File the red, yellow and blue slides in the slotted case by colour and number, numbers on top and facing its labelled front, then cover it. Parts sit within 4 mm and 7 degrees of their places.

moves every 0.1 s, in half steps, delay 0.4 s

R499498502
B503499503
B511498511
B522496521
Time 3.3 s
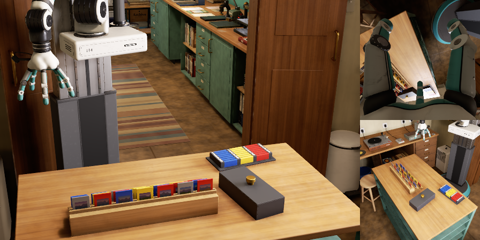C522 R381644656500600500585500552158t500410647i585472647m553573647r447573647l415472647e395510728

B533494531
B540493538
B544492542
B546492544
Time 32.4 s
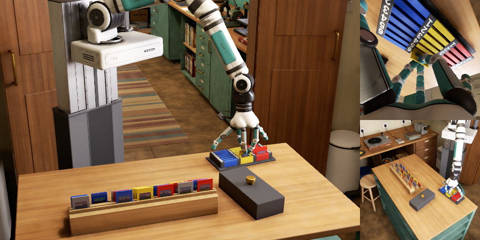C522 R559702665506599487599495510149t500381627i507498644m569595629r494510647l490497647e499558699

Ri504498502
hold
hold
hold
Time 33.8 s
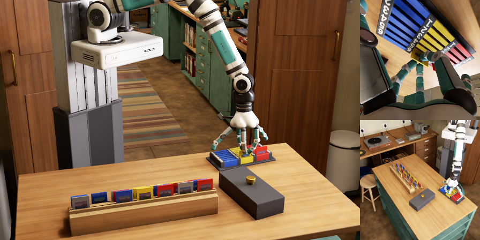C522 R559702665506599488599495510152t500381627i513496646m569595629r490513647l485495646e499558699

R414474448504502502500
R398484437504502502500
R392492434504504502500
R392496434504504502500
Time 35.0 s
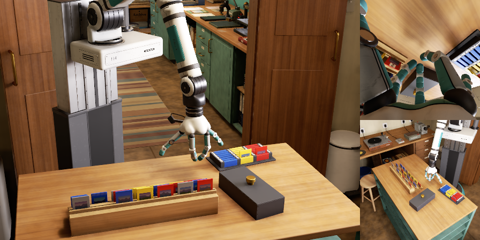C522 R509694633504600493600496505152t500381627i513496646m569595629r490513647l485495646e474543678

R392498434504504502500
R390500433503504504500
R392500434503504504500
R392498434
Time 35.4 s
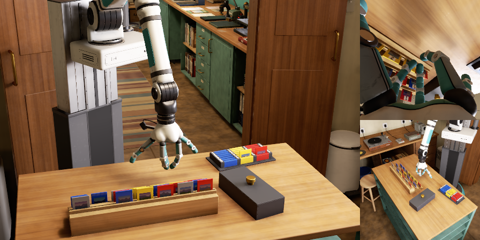C522 R486694618503600495600497503152t500381627i513496646m569595629r490513647l485495646e461543668

R393496432502504501500
R394498435504504502500
R401502439503502504500
R424510455501502503500
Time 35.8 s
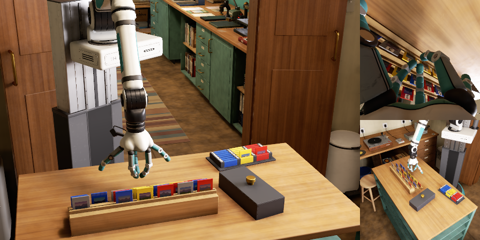C522 R459694600502600498600498500152t500381627i513496646m569595629r490513647l485495646e443547658

R453520474
R480528487
R495530497
R499522502
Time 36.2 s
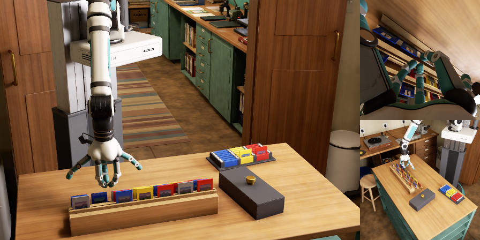C522 R438695587501600500600499498152t500381627i513496646m569595629r490513647l485495646e431555653

R499510502
R500504504
hold
hold
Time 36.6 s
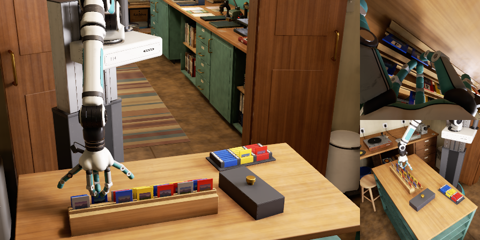C522 R435701585500600500600500498152t500381627i513496646m569595629r490513647l485495646e430560651

hold
hold
hold
R503498504
hold
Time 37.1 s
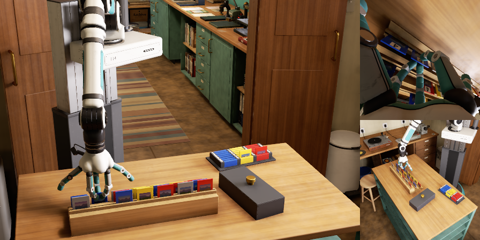C522 R435702585500600500600500498152t500381627i513496646m569595629r490513647l485495646e430561650

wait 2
Ri497501500r502498500l503501500
hold
Rr502498500
Ri496501499r502498500l503501500
Ri496501498r502497499l503501500
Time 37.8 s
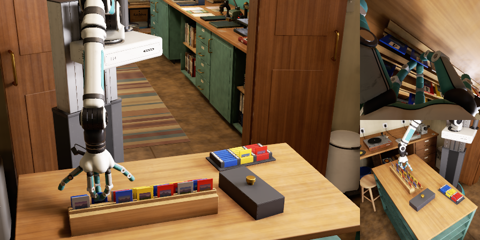C522 R436702585500600500600500498152t500381627i513496646m569595629r491513647l485496647e430561650

Ri496501498r502497499
Ri496502498r502496498l504501498
Rr502496498l505502498
Rr502496498
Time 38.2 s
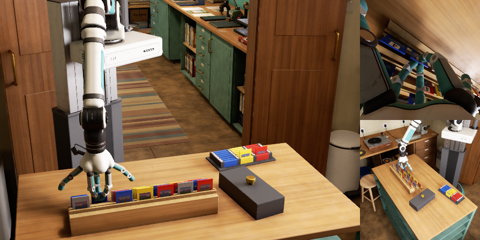C522 R436702585500600500600500498150t500381627i509497646m569595629r493510647l489496647e430561650

Ri496501499r502496498
Rr502496498l505502497
Ri495501498l505502497
R501496503i494502496l506503497
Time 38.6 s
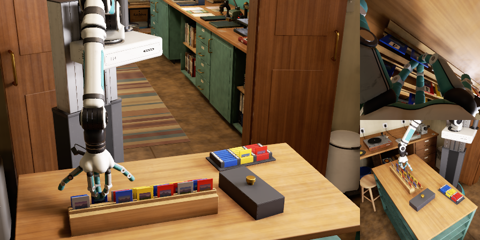C522 R436702585500600500600500498149t500381627i508498645m569595629r494509647l490496647e430561650

R501490503r502495498l506503496
R501482503i494502496
R505464507
R517448515i494501496r503495497l506503497
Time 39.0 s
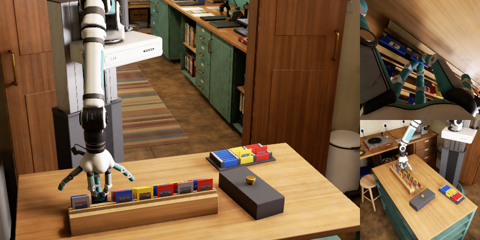C522 R436702585500600500600500498149t500381627i507498646m569595629r494509647l491497647e430561650

R546446532498498499500
R575456551
R593472565498498499500
R600488569496496498500
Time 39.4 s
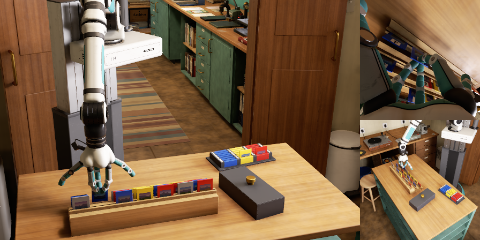C522 R437697586500600500600500498148t500381627i507498645m569595629r494509647l491497646e430557651

R602496572496496498500
R602498572496496498500
R603498570496498498500
R603498570496498498500
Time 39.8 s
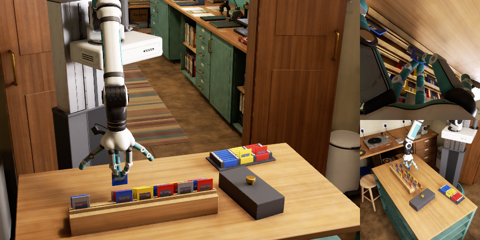C522 R454689598501600498600499500148t500381627i507498645m569595629r495509647l491497647e438546658

R601498571497496496500
R601500571497496496500
R602498570496496498500
R602498570
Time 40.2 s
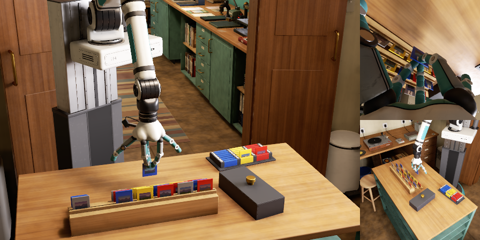C522 R477689613502600495600499502148t500381627i507498645m569595629r495509647l491497647e452540666

R602498570497498496500
R602500570497496496500
R602498570496496498500
R602498570496496498500
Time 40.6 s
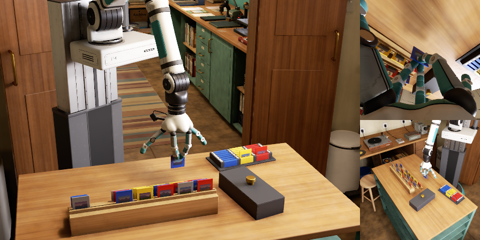C522 R503689631503600492600498505148t500381627i507498645m569595629r495509647l491497647e468539677

R600498569
R594500566499498497500
R574506553497496496500
R549512536
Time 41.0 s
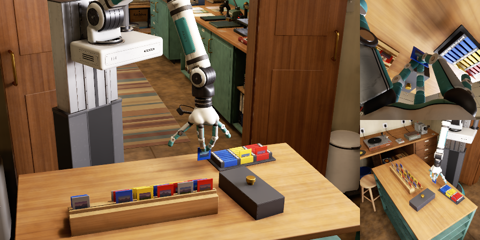C522 R523689645504599489600497507148t500381627i507498645m569595629r495509647l491497647e478540685

R523516516
R504518505
R497514501500500500500
R498506499
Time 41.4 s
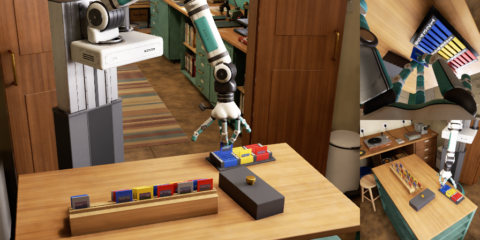C522 R542690658505599487599496509148t500381627i507498645m569595629r495509647l491497647e488543695

hold
hold
hold
hold
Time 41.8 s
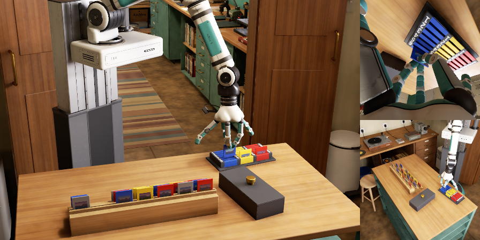C522 R544694659505599487599496509148t500381627i507498645m569595629r495509647l491497647e491547695

hold
R494498499
hold
R496498498
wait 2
R496504498501500498500
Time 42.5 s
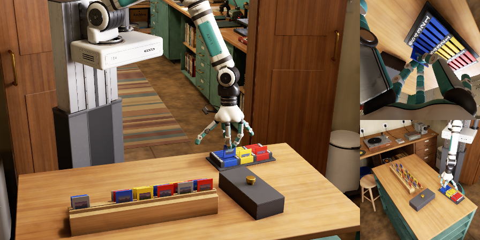C522 R544694659505599487599496510148t500381627i507498645m569595629r495509647l491497647e491547695

R496510498501502498500
R498512499
R498510499
R498510499
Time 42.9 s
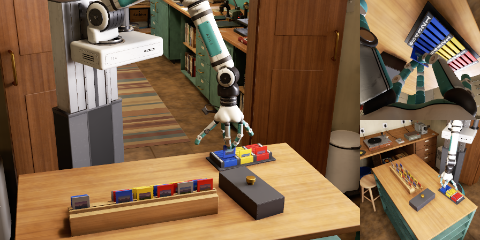C522 R544694659505599487599496510148t500381627i507498645m569595629r495509647l491497647e491547695

R497512501
R497512501
R496512500
R496512498
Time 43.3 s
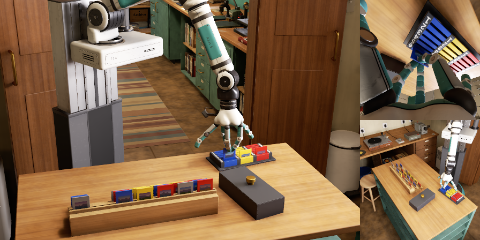C522 R544697659506599488600495509148t500381627i507498645m569595629r495509647l491497647e492550694

R498512499
hold
R497500501
Rl505503497
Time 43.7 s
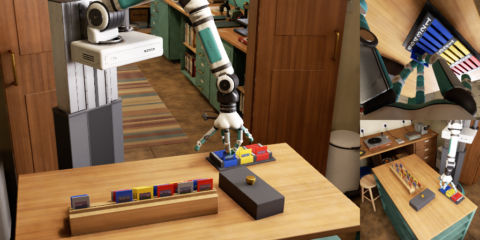C522 R543700659506599488600496509148t500381627i507498645m569595629r495509647l491497647e493551694

hold
Ri503499500r498502500l497499500
hold
Rr498502500
Ri503499500r498502500l497499500
Ri503499500l497499500
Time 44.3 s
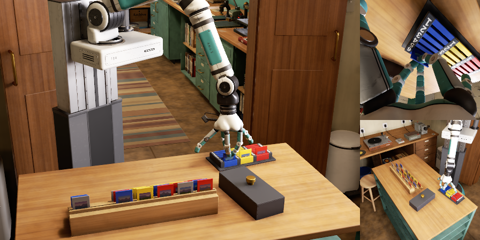C522 R544702659506599488600495509148t500381627i507498645m569595629r495509647l491497647e493553693

Ri503499501l497499500
Rr499501500
hold
Ri501500501
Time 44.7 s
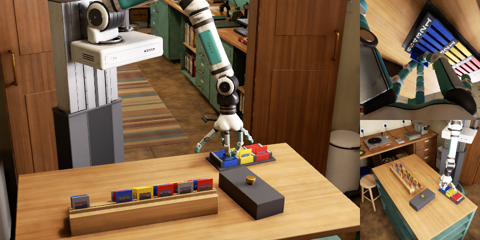C522 R544702659506599488600495509150t500381627i510497645m569595629r493511647l488496647e493553693

Rr499500500
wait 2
R497490501
R495480497
R486460484
R472444463502502501500
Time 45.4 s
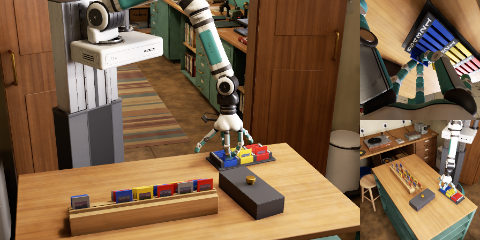C522 R544702659506599488600495509152t500381627i514496646m569595629r491513647l485495647e493553693

R454440432504504502500
R437448407506504501500
R429468397508504502500
R427486396505506503500
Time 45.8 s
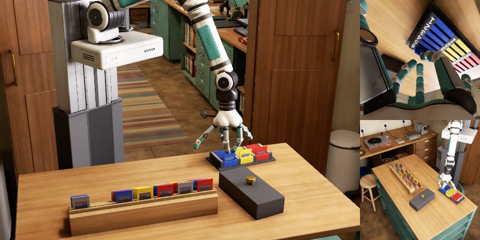C522 R541694655505599488600496508152t500381627i514496646m569595629r491513647l485495647e489547692

R428496394505506503500
R430498395505504503500
R427498396505504503500
R427498396504506502500
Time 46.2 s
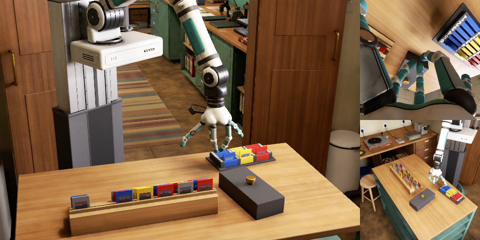C522 R529687636504600492600496505152t500381627i514496646m569595629r491513647l485495647e481543684

R429498397504506502500
R434500401504504505500
R447510424503504504500
R465522451502504501500
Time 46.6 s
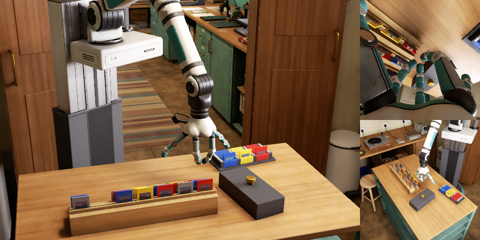C522 R513686612502600497600498501152t500381627i514496646m569595629r491513647l485495647e471548672

R482530478
R494534495
R499524502
R501512503
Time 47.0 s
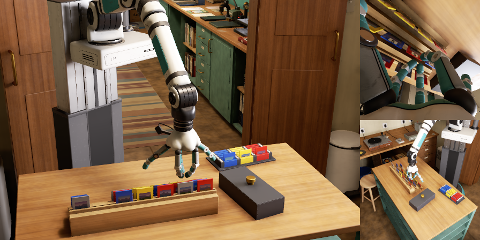C522 R501688593500600500600500498152t500381627i514496646m569595629r491513647l485495647e464558661

hold
R499500502
hold
hold
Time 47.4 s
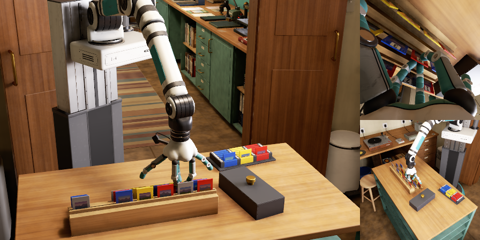C522 R499695591500600500600500497152t500381627i514496646m569595629r491513647l485495647e463565658

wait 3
R500498504
hold
R499498502
hold
hold
Ri497501500r502498500l503501500
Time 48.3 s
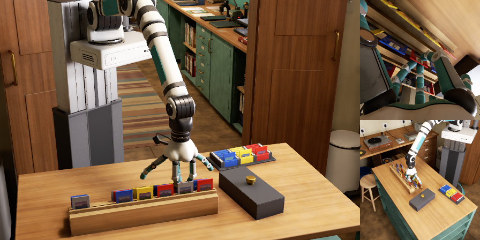C522 R500695591500600500600500497152t500381627i514496646m569595629r491513647l485495647e463565659

hold
Rr502498500
Ri496501499r502498500l503501500
Ri496501498r502497499l503501500
Ri495501498r502497499l503501499
Ri495501498r502496498l505502498
Rr502496498
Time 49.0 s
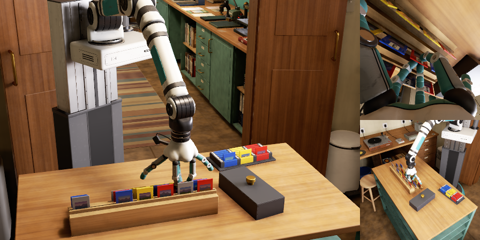C522 R500695591500600500600500497150t500381627i511497646m569595629r492511647l487496647e463565659

Ri495502498r502496498l505502498
Ri494502497l505502497
Rr502496498l506503496
Ri494502496
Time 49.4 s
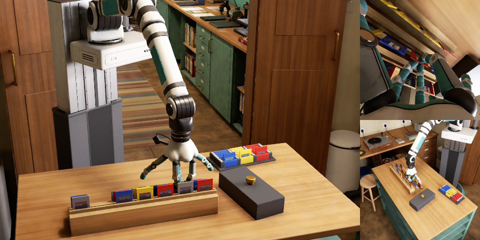C522 R500695591500600500600500497149t500381627i507497645m569595629r494509647l490496647e463565659

R499496502l506504496
R499490502
R501482503r502495498
R504464509
R512446517
R535444542498498499500
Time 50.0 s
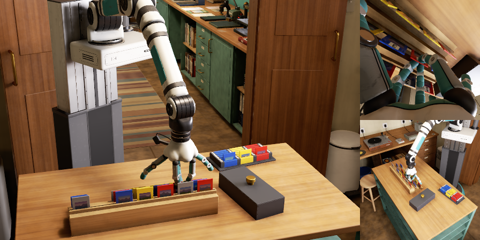C522 R500695591500600500600500497149t500381627i507498645m569595629r494509647l490497647e463565659

R559454570496496498500
R575472587496496498500
R579488592496496498500
R581498593496496498500
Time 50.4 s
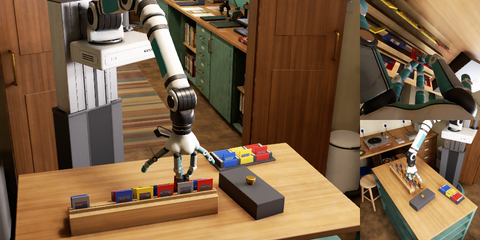C522 R501688593500600500600500497149t500381627i507498645m569595629r494509647l490497646e463559661

R581498593496496498500
R580498594496496498500
R580498594496496498500
R580498594496496498500
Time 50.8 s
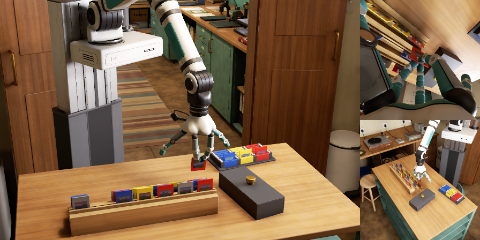C522 R516681610502600497600498500149t500381627i507498645m569595629r494509647l490497646e471548671

R580498594496496498500
R580498594496496498500
R581498593496496498500
R579500592497496496500
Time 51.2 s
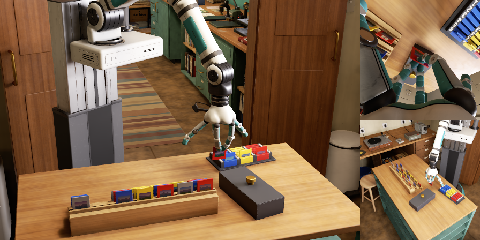C522 R535681631503600493600498503149t500381627i507498645m569595629r494509647l490497646e480545682

R577504591497496496500
R575516587496496498500
R567530579
R548544556499498497500
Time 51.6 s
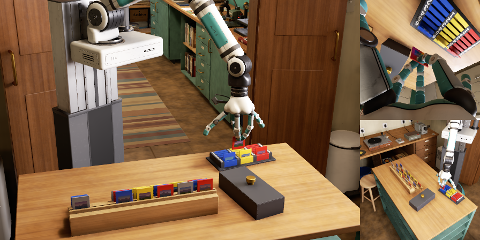C522 R553681652503599490600497506149t500381627i507498645m569595629r494509647l490497646e490546695

R523548530499498497500
R506534510
R499518502
hold
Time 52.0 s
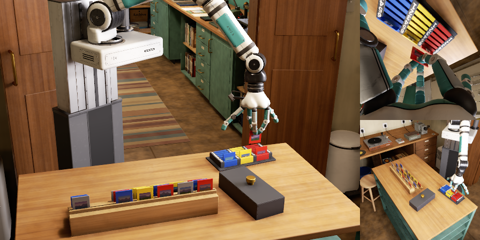C522 R570686672504599488600497509149t500381627i507498645m569595629r494509647l490497646e499552705

hold
hold
hold
hold
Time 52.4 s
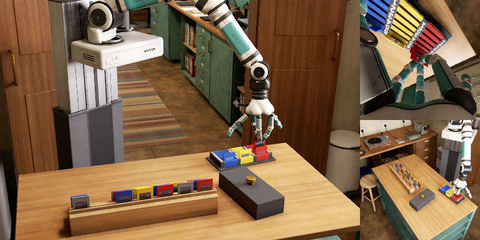C522 R573694676505599487599496509149t500381627i507498645m569595629r494509647l490497646e502559707

hold
R496498498
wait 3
R496502500502500496500
R496508498504500493500
R496512498
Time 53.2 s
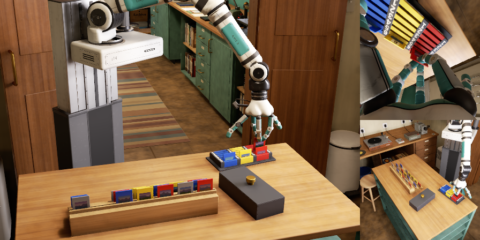C522 R573694676506599487599496509149t500381627i507498645m569595629r494509647l490497646e502559707

R496512498502500496500
R498512499
R496512500
R497508501
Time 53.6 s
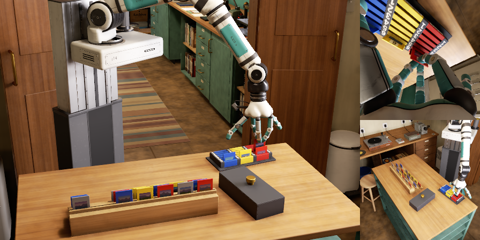C522 R573696676508599489599493509149t500381627i507498645m569595629r494509647l490497646e502559706

hold
hold
hold
Ri503499500r498502500l497499500
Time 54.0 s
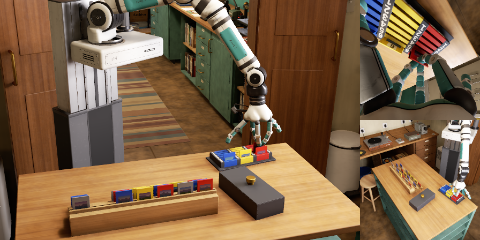C522 R573699675509599490599492509149t500381627i507498645m569595629r494509647l490497646e502561705

hold
Rr498502500
Ri503499500r498502500l497499500
Rr498502500l497499500
Ri504499501r498502500
Ri503499502
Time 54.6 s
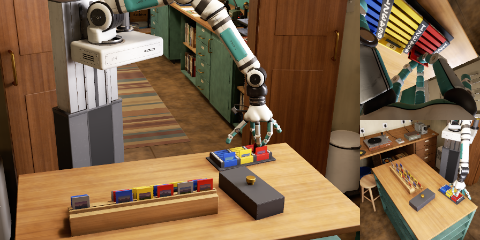C522 R573699675509599489599492509150t500381627i509497645m569595629r493511647l488496646e502561705

hold
hold
hold
hold
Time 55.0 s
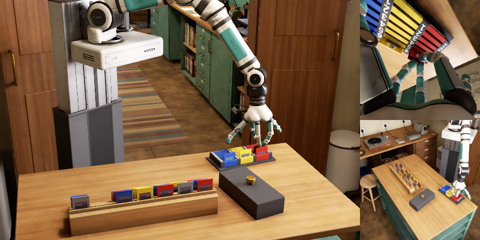C522 R573699675509599489599492509152t500381627i512496645m569595629r491513647l485495646e502561705

R496492500
R496488500
R489478495
R476470486
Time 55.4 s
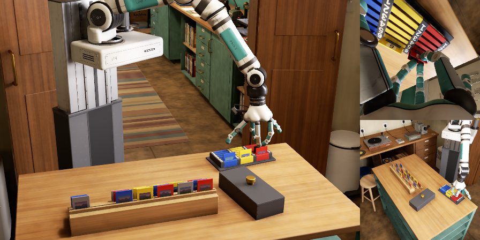C522 R573699675509599489599492509152t500381627i514496647m569595629r490513647l485495646e502561705

R449468463502502501500
R423474443504502502500
R405484431504502502500
R398494428503504504500
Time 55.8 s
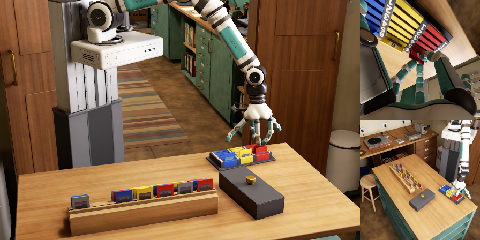C522 R573697675509599489599492509152t500381627i514496647m569595629r490513647l485495646e502559705

R397498425503504504500
R397498425503502504500
R399498426503502504500
R397498425503504504500
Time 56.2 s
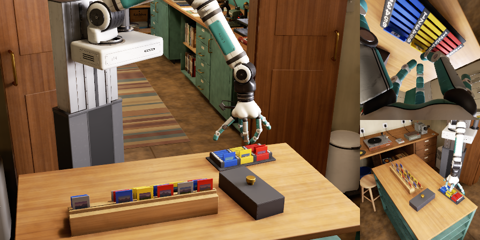C522 R558691664509599491599492508152t500381627i514496647m569595629r490513647l485495646e494550698

R397496425
R396498427504504502500
R398498428503504504500
R399498426503504504500
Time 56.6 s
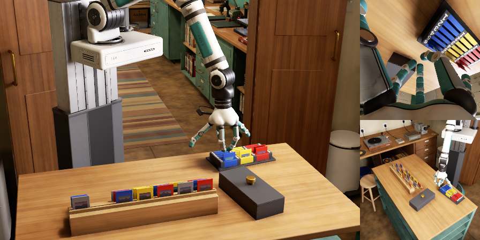C522 R533691645506600494600494505152t500381627i514496647m569595629r490513647l485495646e482545684

R397498425
R397498425503502504500
R399498426503504504500
R398500428503504504500
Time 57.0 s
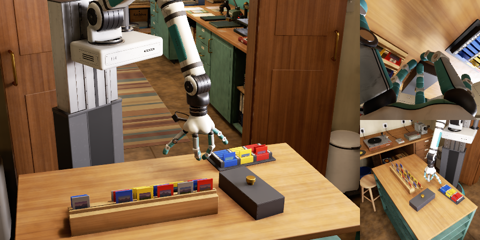C522 R513691630505600496600496503152t500381627i514496647m569595629r490513647l485495646e473544676

R398500428501504503500
R401502430501504503500
R417514442
R438526455501502503500
